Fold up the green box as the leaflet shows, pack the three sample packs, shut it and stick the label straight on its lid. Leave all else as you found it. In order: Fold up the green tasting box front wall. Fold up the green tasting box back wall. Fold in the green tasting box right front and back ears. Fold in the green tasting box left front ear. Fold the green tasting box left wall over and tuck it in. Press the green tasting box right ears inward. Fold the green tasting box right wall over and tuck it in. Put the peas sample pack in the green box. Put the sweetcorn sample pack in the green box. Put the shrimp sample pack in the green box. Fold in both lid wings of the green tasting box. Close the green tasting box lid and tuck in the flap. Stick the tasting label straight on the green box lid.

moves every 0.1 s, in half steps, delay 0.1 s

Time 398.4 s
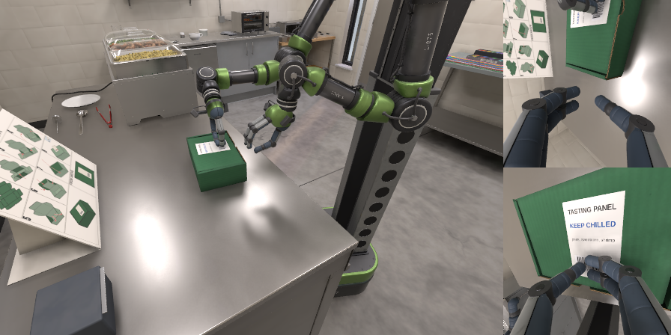C537 R469612437513591462468541586000t500489646i512506645m488507645e536561505 L499597405433569474564572525022t500520646i512481647m488481647e607572411

Ri500508503
Ri500509504m500507504
Ri500510504m500508504
R504506499t500492500i500520504m500518504
R502498499500500500500t500483500i500527503m500529502
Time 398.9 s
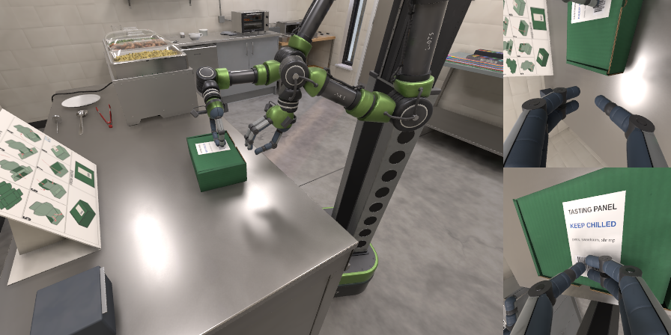C537 R469612436513591462468540586000t500489646i512506645m488507645e536561505 L499597404433569473564572525022t500520646i512481647m488481647e608572411

R499476509t500483500i500531502m500533501
R496446525i500535501m500533501
R490432552i500529500m500526500 L501498502
R484434577i500508500m500505500
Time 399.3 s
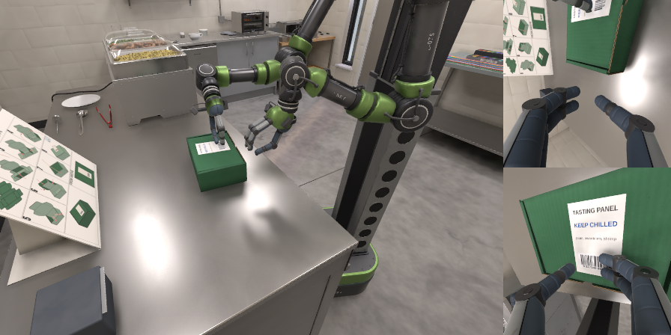C537 R469608437513592462468540586042t500473646i512531647m488533647e536561505 L499598404433569473564572525022t500520646i512481647m488481647e608572411

R480448599i500491500m500490500
R480458610i500485500m500486500
R477462613i500487500m500488500
R475464614
